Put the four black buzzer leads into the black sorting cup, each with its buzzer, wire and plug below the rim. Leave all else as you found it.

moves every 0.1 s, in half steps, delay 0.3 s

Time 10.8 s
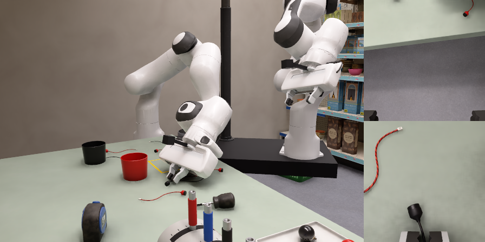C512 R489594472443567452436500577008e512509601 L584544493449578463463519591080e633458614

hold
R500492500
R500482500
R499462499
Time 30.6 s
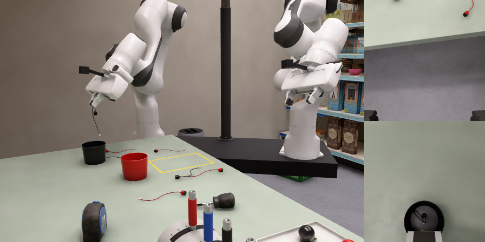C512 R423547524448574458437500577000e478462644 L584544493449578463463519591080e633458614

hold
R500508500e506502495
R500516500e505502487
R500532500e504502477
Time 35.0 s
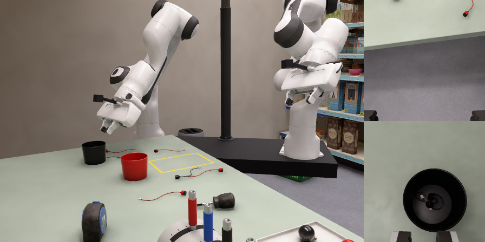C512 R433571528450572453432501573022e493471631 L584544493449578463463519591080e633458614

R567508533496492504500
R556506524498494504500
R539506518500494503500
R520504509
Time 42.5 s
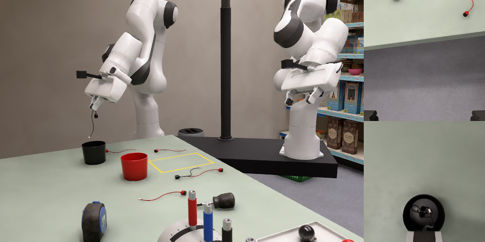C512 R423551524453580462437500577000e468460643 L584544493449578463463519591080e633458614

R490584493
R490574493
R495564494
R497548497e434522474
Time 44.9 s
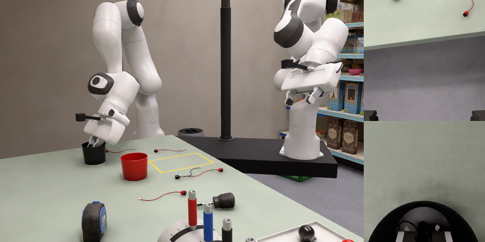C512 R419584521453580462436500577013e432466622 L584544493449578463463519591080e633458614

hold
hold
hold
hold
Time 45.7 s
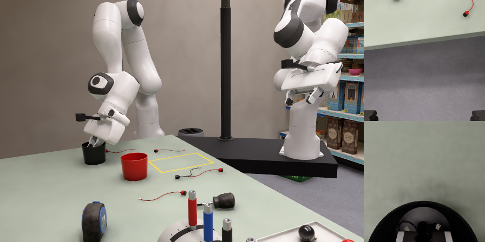C512 R419584521453580462436500577013e432466622 L584544493449578463463519591080e633458614

R504468502
R508460500500498497509
R523456498500496497500
R538458494500492500500
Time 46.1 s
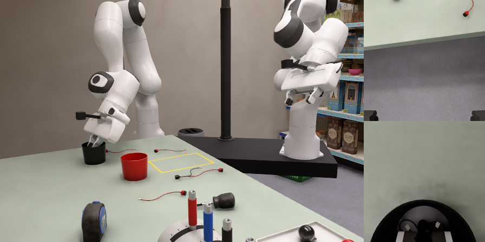C512 R420582521453579461436500577013e435465623 L584544493449578463463519591080e633458614

R560472488499486501500
R578486484497480500500
R590498482497478500500
R597500480496476501500
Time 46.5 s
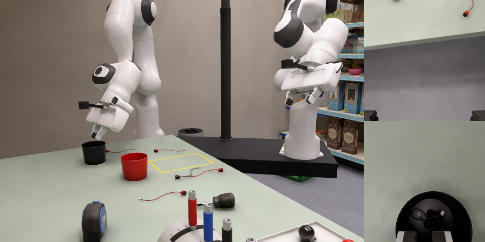C512 R425573521455580460434501575021e447461628 L584544493449578463463519591080e633458614

R601504479496476501500
R601506479496476501500
R601504479493476501500
R600504480493476501500e468512469
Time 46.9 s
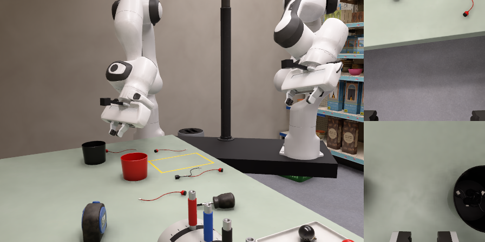C512 R444571517462579451422502563022e451461627 L584544493449578463463519591080e633458614

R601504479494476503500
R601504479493476504500
R602504480491476505500
R600504480490476504500
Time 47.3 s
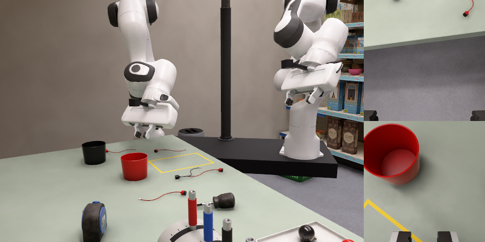C512 R467572512471576442412503547022e446463622 L584544493449578463463519591080e633458614

R591504480491478503500
R583502483493482504500e494526456
R568502488493486504500e497522465
R548502490494488503500
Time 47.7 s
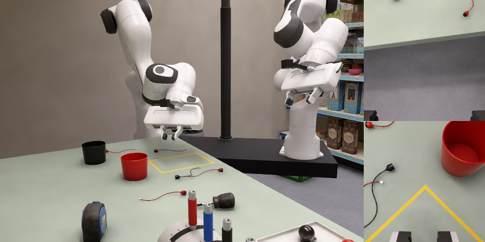C512 R489573508480571433405502530022e441468612 L584544493449578463463519591080e633458614

R524500496
hold
R500500500
hold
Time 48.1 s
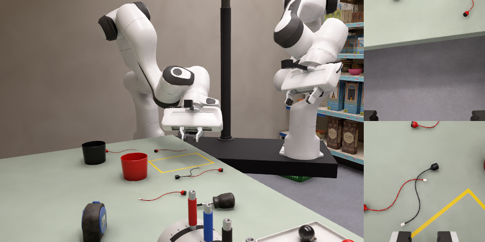C512 R505574504486567427402500519022e441473603 L584544493449578463463519591080e633458614

R499502499
R497510491
R496520481
R494536464
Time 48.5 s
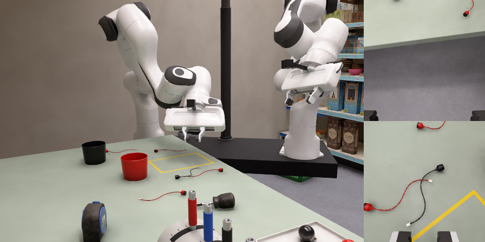C512 R506574504486567427402500518022e441473603 L584544493449578463463519591080e633458614

R493550452
R492560447
R494558453
R497546467e490546463
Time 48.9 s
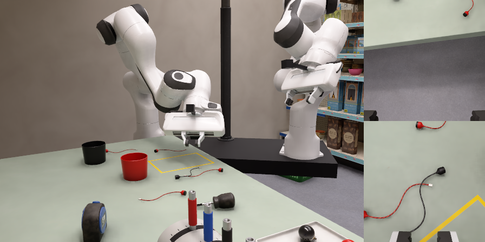C512 R505578500486567427402500518022e439478598 L584544493449578463463519591080e633458614

R498532480
R497518491
R501510499
R500506500
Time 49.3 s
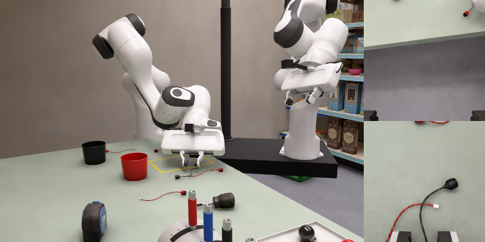C512 R503591490486567427402500518022e437489586 L584544493449578463463519591080e633458614

hold
R500504500
R500504500
hold
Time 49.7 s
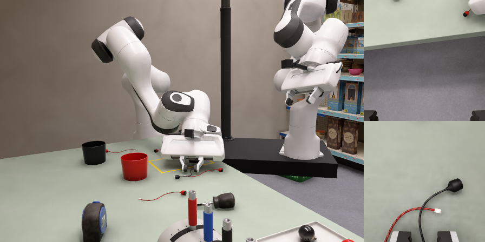C512 R503594489486567427402500518022e437492585 L584544493449578463463519591080e633458614

R500504500500500500495
hold
hold
R500504500500500500495
hold
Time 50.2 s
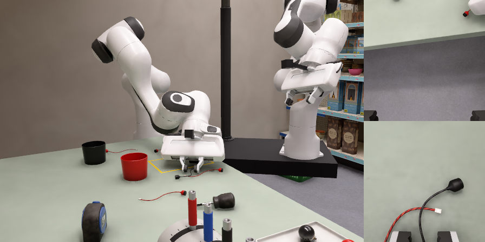C512 R503594489486567427402500518018e437492584 L584544493449578463463519591080e633458614

R499504499501500499496
hold
R499504499500500500497
hold
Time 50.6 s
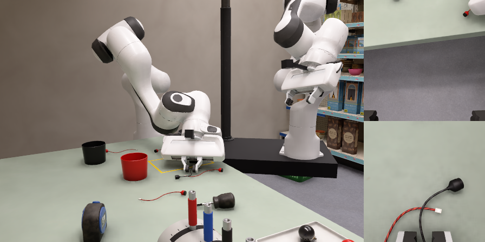C512 R503594489486567427402500518008e437492584 L584544493449578463463519591080e633458614

R500504500500500500497
hold
hold
hold
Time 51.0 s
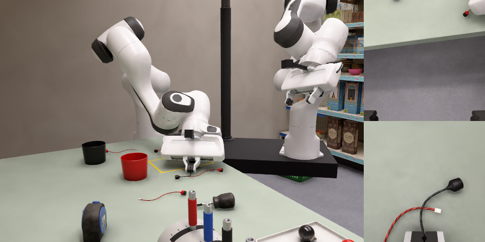C512 R503594489486567427402500518000e437492585 L584544493449578463463519591080e633458614

hold
R499498499
R497492497
R493478493
R490466487
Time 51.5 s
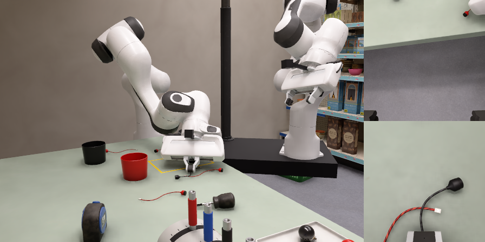C512 R503594489486567427402500518000e437492585 L584544493449578463463519591080e633458614

R485454481
R482444478e491480520
R475436477e488478522
R472434477e491476525
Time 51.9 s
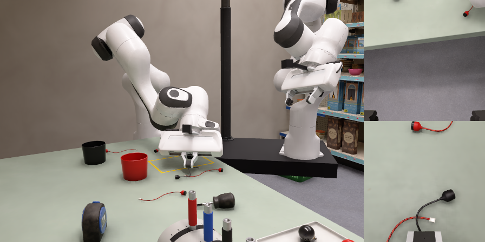C512 R501588487486567427402500518000e437490586 L584544493449578463463519591080e633458614

R469428482500502500500e495468532
R466426493501504499500e497462541
R462428506501506499500e500458550
R453436517501508499500e503456555
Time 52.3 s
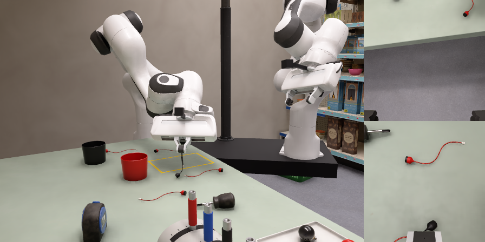C512 R496574482486567427402500518000e435485591 L584544493449578463463519591080e633458614

R444448528504510499500e507454562
R435462536504512499500e512456565
R425478543504514499500
R418492547506516497500
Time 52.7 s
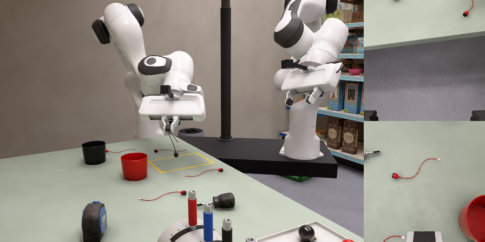C512 R486559484483568429403501523000e435475602 L584544493449578463463519591080e633458614

R414498548506516497500
R412500550504516499500
R412502550504518499500
R414504551506518500500
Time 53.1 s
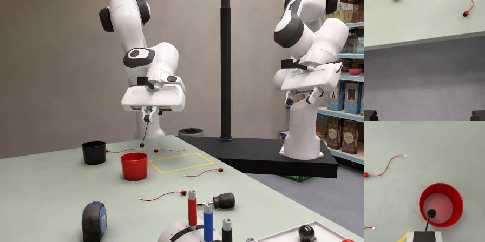C512 R469554494477571433406502534000e440466617 L584544493449578463463519591080e633458614

R411502551504518502500
R411500551503518500500
R412500550503518500500
R416500548503516500500
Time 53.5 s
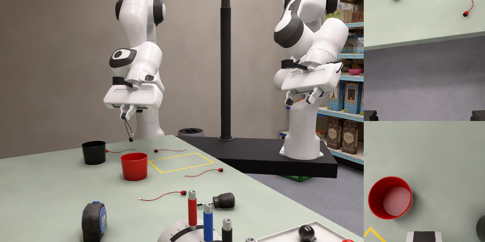C512 R450554505470573439411501545000e455461629 L584544493449578463463519591080e633458614

R426500544501514501500
R435502539501514501500
R450502528501512501500
R464500520501508501500
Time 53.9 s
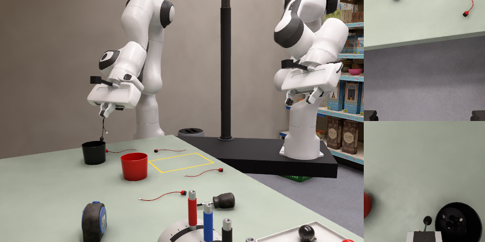C512 R431554516463574444417501556000e465460635 L584544493449578463463519591080e633458614

R480500511
R496500504500502500500
hold
hold
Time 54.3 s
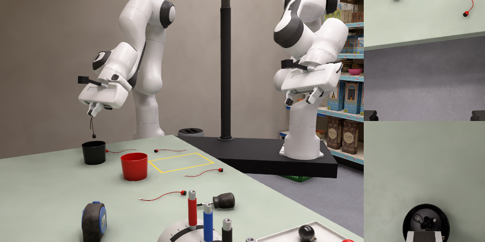C512 R421554522458574447421500562000e466460637 L584544493449578463463519591080e633458614

hold
hold
R500500500
hold
